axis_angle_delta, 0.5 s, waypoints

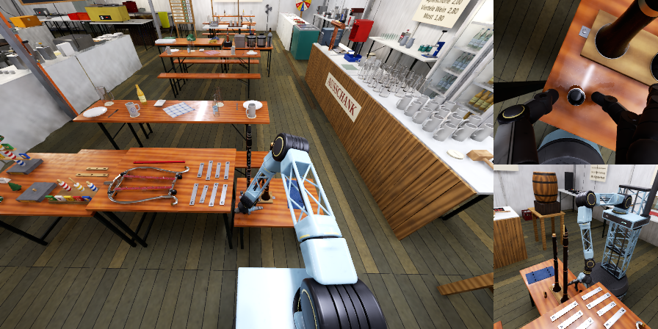R 683 230 56, 31 11 -95, 35 -94 0, 60, tips 0 -44 176, 30 125 157, 0 39 178, -30 124 157. Base. Camera 21 204 1207, 70 1 -71, 1 -100 0

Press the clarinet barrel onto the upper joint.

position: 0.2 0.0 -0.4; rotation: 0.15 -0.96 -0.22 0.2; gripper: 5.6; thumb: 0.0 0.3 0.0; index: 0.0 0.1 0.0; middle: 0.0 -0.1 0.0; ring: 0.0 0.1 0.0
